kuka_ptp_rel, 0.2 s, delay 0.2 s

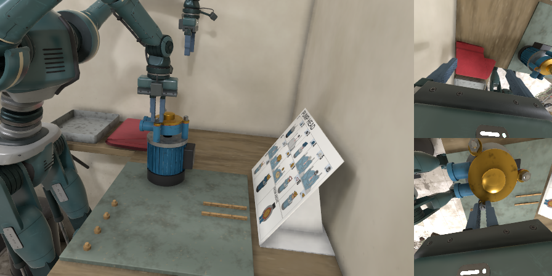R joints 132 3 -133 101 -45 53 149, 404 -13 241, 0 -1 -100, 99 10 0, 13. L joints -25 129 31 92 125 -89 20, 440 373 396, 0 0 -100, 0 -100 0, 110. Torso joints 467. Base. Camera 602 -899 553, -5 93 -38, 99 8 8

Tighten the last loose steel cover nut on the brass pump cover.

R: GRIP(7.4)
